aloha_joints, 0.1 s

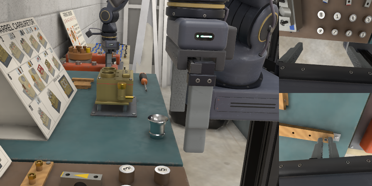R joints 20 40 -17 98 -11 33 -38, 423 -429 825, 0 0 -100, 26 -97 0, 13. L joints 39 14 -23 93 -5 57 -59, 260 586 989, 0 0 -100, 0 -100 0, 110. Torso joints 542. Base. Camera 331 936 1128, -4 -95 -30, -100 3 5
[0.680, 0.246, -0.409, 1.616, -0.085, 0.994, -1.028, 1.00, 0.356, 0.699, -0.291, 1.704, -0.201, 0.575, -0.666, 0.11, 0.542, 0.000, 0.000, 0.000]

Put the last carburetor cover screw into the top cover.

[0.681, 0.246, -0.409, 1.616, -0.085, 0.993, -1.028, 1.00, 0.360, 0.714, -0.289, 1.700, -0.200, 0.561, -0.665, 0.19, 0.542, 0.000, 0.000, 0.000]
